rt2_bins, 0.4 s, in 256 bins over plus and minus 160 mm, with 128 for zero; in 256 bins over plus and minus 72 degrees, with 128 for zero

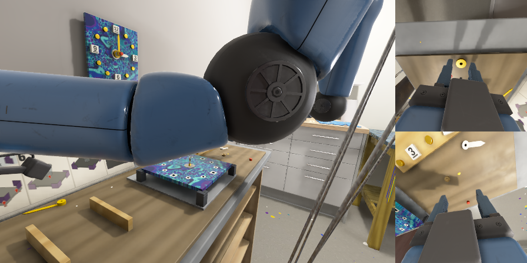R 397 -317 950, 0 0 -100, -30 -95 0, 70. L 461 452 890, 0 0 -100, 98 -22 0, 40. Base. Camera 145 461 1136, 49 -85 -21, -86 -51 5

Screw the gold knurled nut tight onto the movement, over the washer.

0 128 128 128 128 128 128 66 129 128 117 128 128 128 146 128 128 128
